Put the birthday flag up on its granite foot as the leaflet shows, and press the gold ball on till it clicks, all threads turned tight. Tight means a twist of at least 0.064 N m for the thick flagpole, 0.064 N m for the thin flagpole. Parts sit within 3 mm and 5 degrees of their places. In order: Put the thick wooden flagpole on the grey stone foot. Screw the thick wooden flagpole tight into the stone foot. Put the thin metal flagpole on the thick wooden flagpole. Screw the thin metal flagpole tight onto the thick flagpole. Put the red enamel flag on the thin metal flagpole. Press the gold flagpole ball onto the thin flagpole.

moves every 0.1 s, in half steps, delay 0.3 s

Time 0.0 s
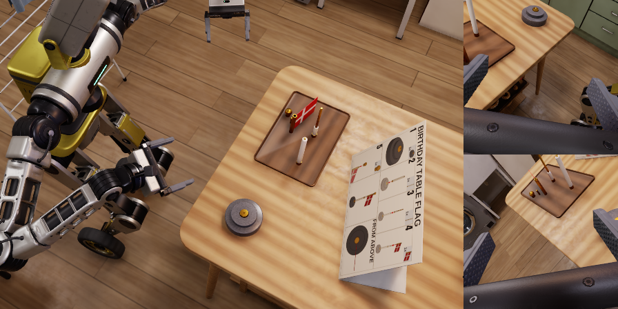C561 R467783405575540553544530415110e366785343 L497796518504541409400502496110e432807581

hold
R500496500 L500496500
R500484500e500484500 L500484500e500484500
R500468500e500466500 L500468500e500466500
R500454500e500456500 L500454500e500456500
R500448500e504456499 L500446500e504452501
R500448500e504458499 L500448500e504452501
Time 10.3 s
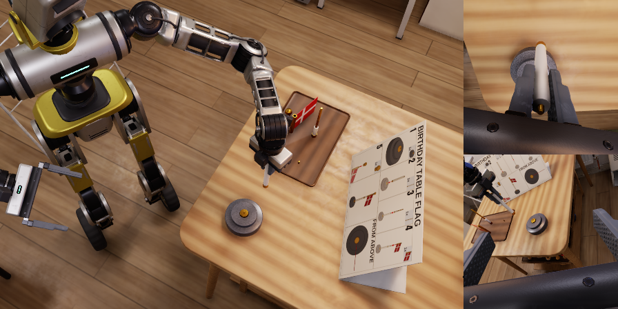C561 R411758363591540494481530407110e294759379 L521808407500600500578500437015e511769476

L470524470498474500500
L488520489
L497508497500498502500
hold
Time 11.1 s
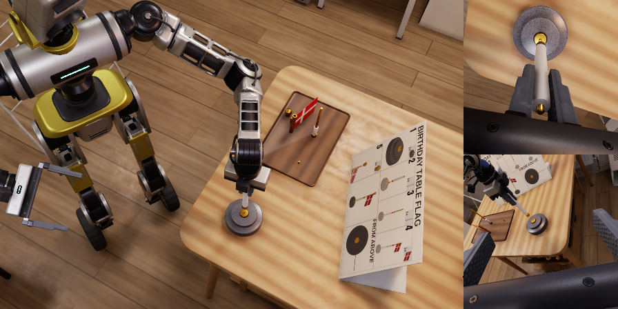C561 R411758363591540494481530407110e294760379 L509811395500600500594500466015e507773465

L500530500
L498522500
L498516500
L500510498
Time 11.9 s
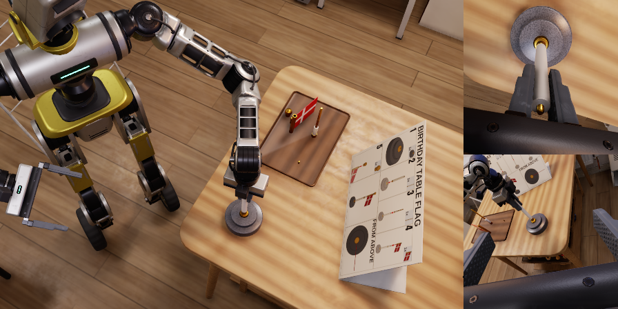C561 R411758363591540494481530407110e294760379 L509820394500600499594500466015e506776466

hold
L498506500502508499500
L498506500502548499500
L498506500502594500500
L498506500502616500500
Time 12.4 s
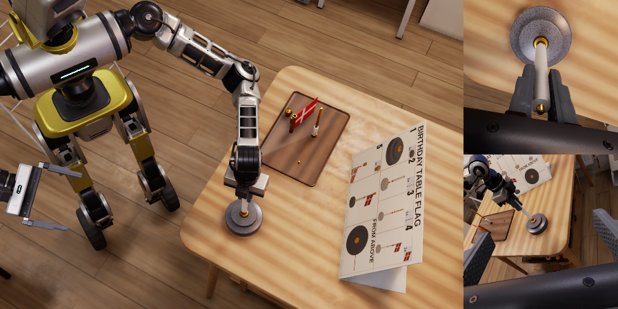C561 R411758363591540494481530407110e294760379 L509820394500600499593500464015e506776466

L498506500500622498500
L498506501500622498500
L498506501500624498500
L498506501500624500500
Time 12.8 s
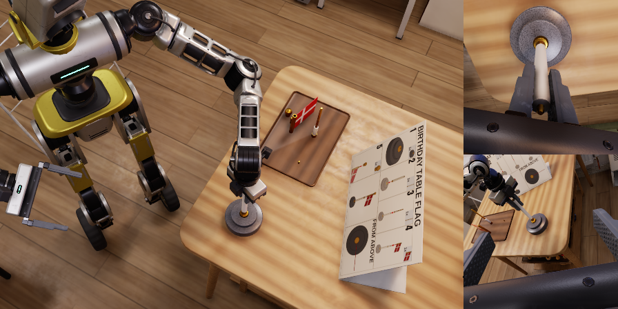C561 R411758363591540494481530407110e294760379 L509820394500600500543500410015e508773466

L498506501500622500500
L498506501500622498500
L498506501500622500500
L498506501500622500500
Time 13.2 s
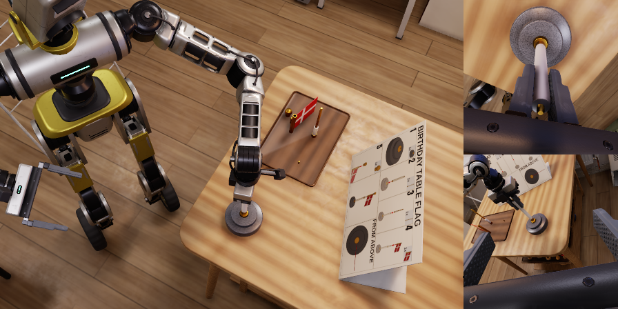C561 R411758363591540494481530407110e294760379 L509820394500600500457500410015e509769466

L498506501500624500500
L498506501500624500500
L498506501500622500500
L500506502500622500500
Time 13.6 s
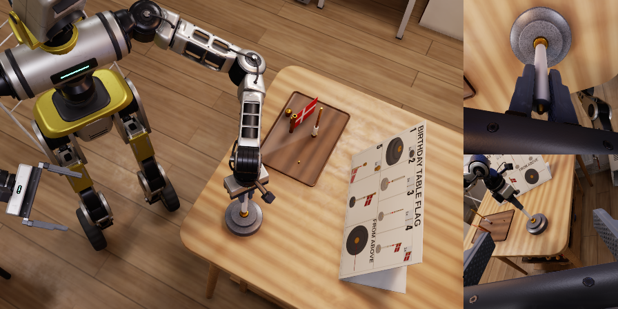C561 R411758363591540494481530407110e294760379 L509820394500600500403500477015e510767466

L500506502500622500500
L500506502500622500500
L500506502500622500500
L500506502500624500500
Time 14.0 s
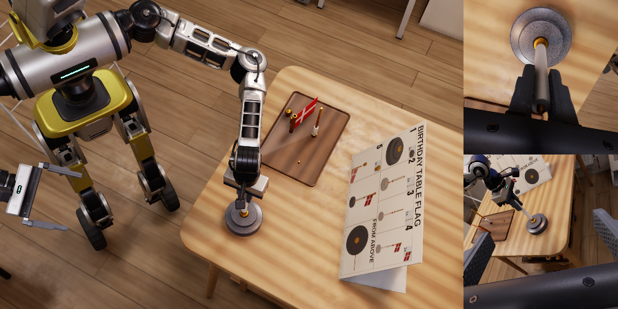C561 R411758363591540494481530407110e294760379 L509820394500600500420500561015e511764466

L500506502500624500500
L500506500500622500500
L500508500500622500500
L500508500500622500500
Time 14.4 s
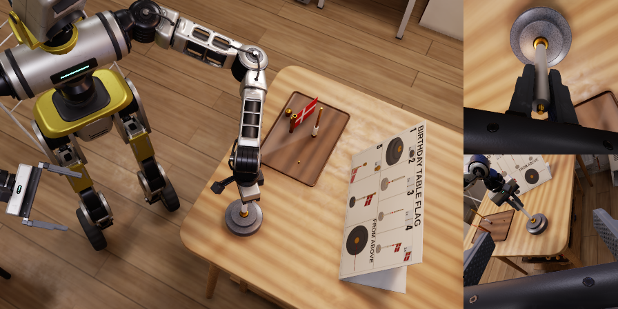C561 R411758363591540494481530407110e294760379 L509820394500600500497500600015e512762467

L500508500500622500500
L500508500500622500500
L500508500500614500500
L500508500500574500500
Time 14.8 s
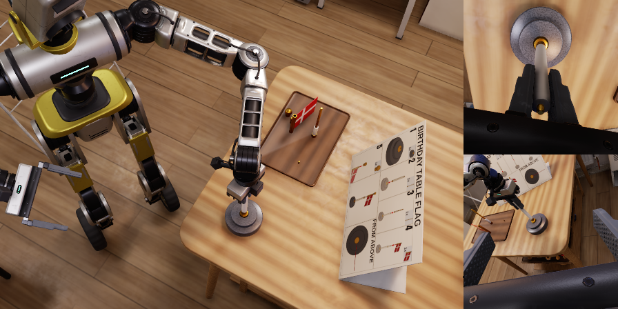C561 R411758363591540494481530407110e294760379 L509820394500600500576500565015e512760466

L500508500500530500500
hold
hold
L500500500
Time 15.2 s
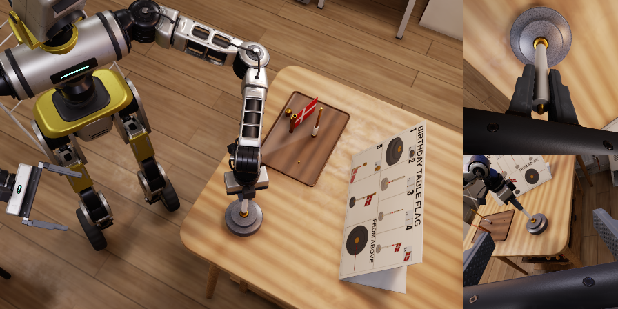C561 R411758363591540494481530407110e294760379 L509820394500600500599500516015e512759466

hold
hold
hold
L500500498500500500510
L500500498500500500509
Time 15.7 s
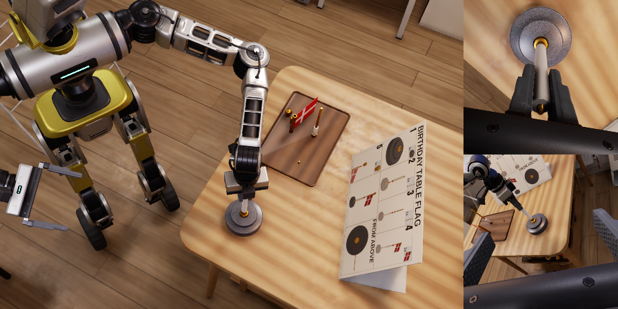C561 R411758363591540494481530407110e294760379 L509820395500600500599500516015e512759466

hold
hold
L500500502500496500500
L500504502500460500500
L500506500500412500500
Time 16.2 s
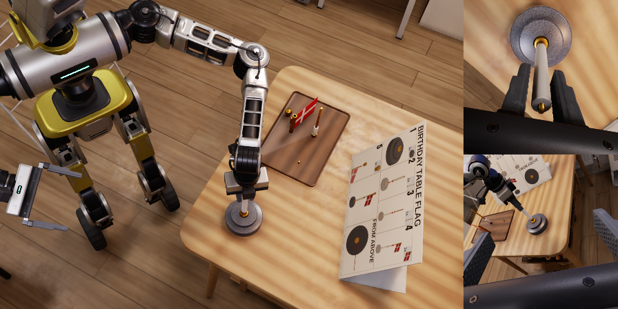C561 R411758363591540494481530407110e294760379 L509820394500600500599500516024e512759466

L500504500500384500500
L500500500500378500500
L500500500500378500500
L500500500500378500500
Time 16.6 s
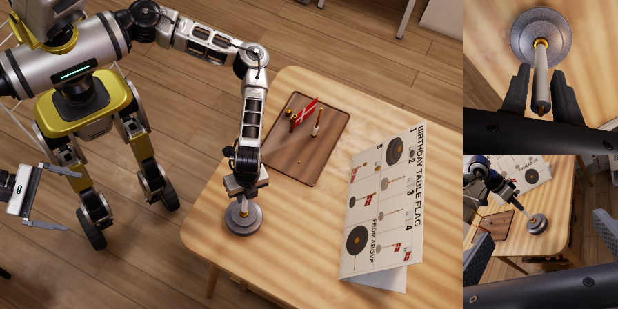C561 R411758363591540494481530407110e294760379 L509821394500600500584500555024e512761466

L500500500500378500500
L500498500500378500500
L500500500500378500500
L500500500500378500500
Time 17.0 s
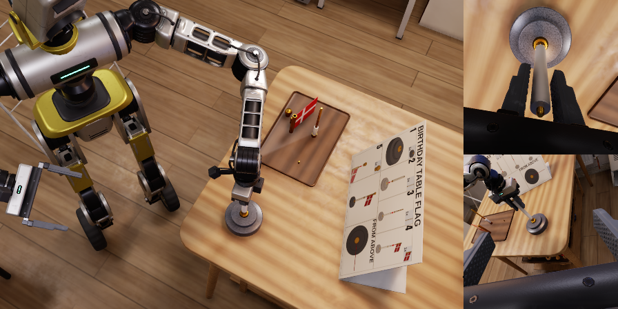C561 R411758363591540494481530407110e294760379 L509821394500600500509500600024e512762466

L500500500500378500500
L500498500500378500500
L500500500500378500500
L500500500500378500500
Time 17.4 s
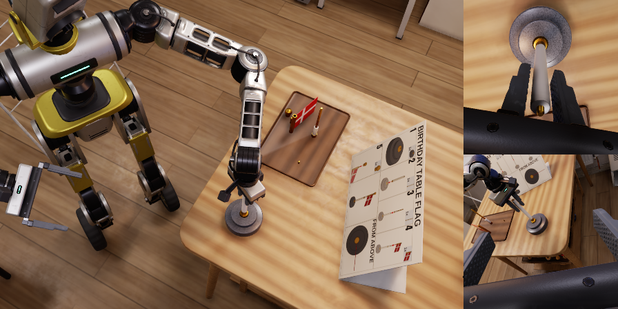C561 R411758363591540494481530407110e294760379 L509820394500600500428500569024e511764466

L500498500500378498500
L500498500500378498500
L500498500498378500500
L500500500500378500500
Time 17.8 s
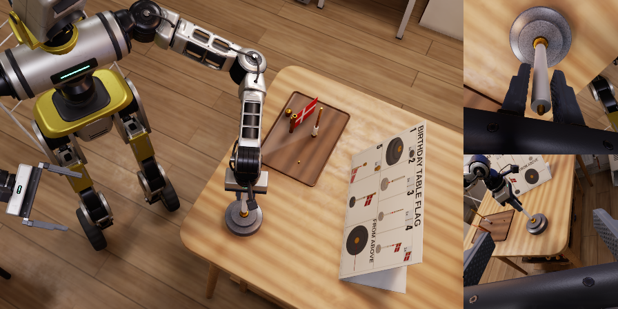C561 R411758363591540494481530407110e294760379 L509820395500600500401500487024e510767466

L500500500500378500500
L500500498500378500500
L500500500500378500500
L500500500500376500500
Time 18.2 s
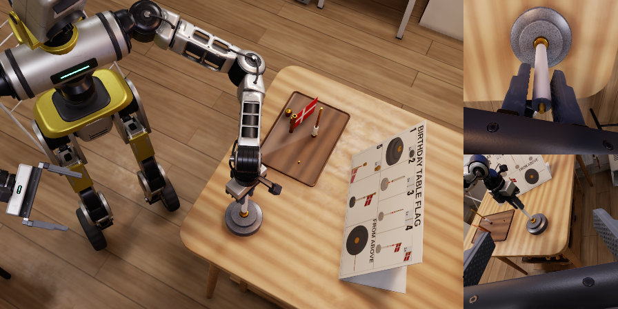C561 R411758363591540494481530407110e294760379 L509820394500600500448500414024e509769466

L500498500500378500500
L500500500500378500500
L500500500500378500500
L500500500500380500486
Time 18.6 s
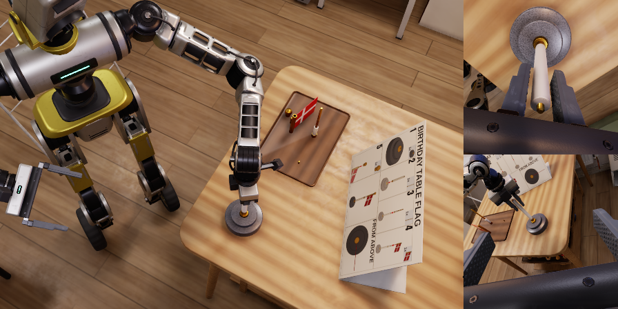C561 R411758363591540494481530407110e294760379 L509820394500600500535500406024e508772466

L500498500500418500500
L500500500500466500500
hold
L500500500500502500495
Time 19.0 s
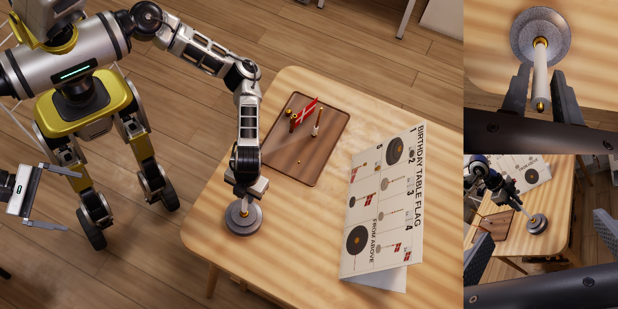C561 R411758363591540494481530407110e294760379 L509820394500600500594500465015e506775466

L500500500500540500504
L500500500500588500500
L500500500500614500500
L500500500500620500500
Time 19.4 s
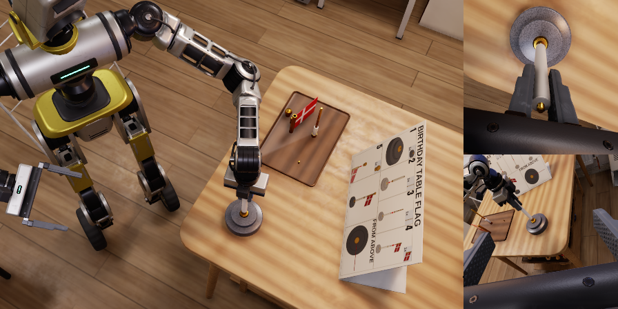C561 R411758363591540494481530407110e294760379 L509820394500600500595500469015e507775466

L500500500500620500500
L500500500500620500500
L500500500500620500500
L500500500500620500500
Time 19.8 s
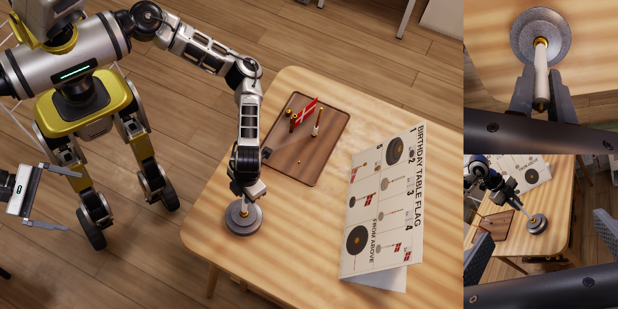C561 R411758363591540494481530407110e294760379 L509820394500600500542500409015e508771466

L500500500500622500500
L500500500500622500500
L500500500500620500500
L500500500500620500500
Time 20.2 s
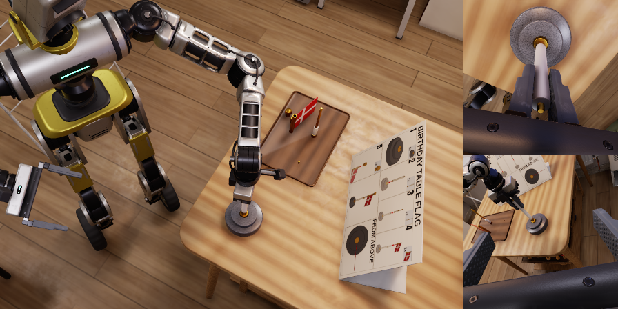C561 R411758363591540494481530407110e294760379 L509820394500600500456500410015e510768466

L501500502500620500500
L501500502500620500500
L502500500500620500500
L502500500500622500500
